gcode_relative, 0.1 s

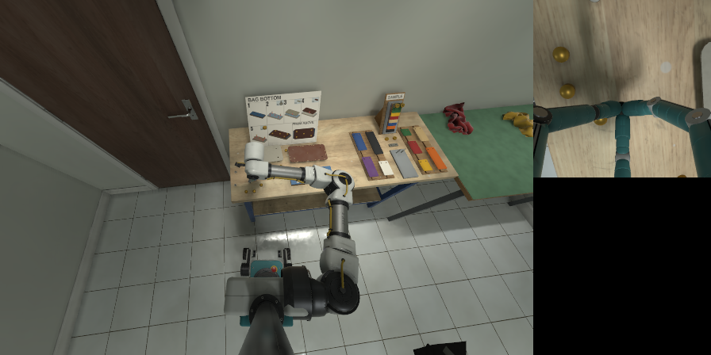R 555 59 897, 12 3 -99, 85 -51 9, 1, tips 0 -8 199, 5 3 199, -6 4 199. Base. Camera 127 -1 1780, 44 0 -90, 1 -100 0

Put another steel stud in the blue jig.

G91 G1 X1.1 Y-24.8 Z1.0 A0.6 B-3.0 C-1.2 S0.0
